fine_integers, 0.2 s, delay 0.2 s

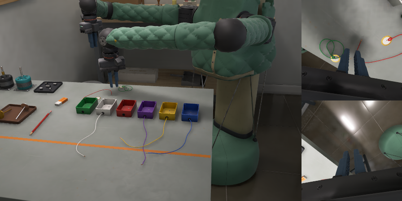R 704 -315 145, 0 0 -100, -98 -18 0, 12. L 774 -23 39, 0 0 -100, 91 -40 0, 13. Camera 1377 1035 569, -54 -71 -46, -78 62 -4
70372,-31459,14453,-24101,20059,2,1200,77405,-2311,3854,-26321,-17132,-33,1300

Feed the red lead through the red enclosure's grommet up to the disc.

70331,-31463,14490,-24110,20062,-18,1200,78120,-2455,3100,-26682,-16545,-31,1300
